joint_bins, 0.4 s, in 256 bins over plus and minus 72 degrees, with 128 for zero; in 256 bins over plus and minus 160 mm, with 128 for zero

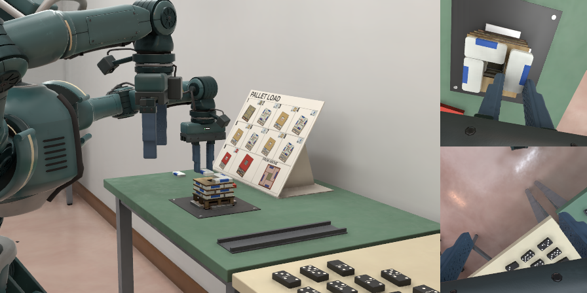R joints 147 50 -115 111 -51 98 -124, 353 -221 272, 0 0 -100, 0 100 0, 110. L joints 91 75 -79 113 -85 100 -23, 391 356 107, 0 0 -100, -87 -48 0, 25. Torso joints 300. Base. Camera 508 -1239 456, -4 98 -18, 100 5 0

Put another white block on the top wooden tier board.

128 128 128 128 128 128 128 255 127 128 128 128 127 127 128 36 128 128 128 128
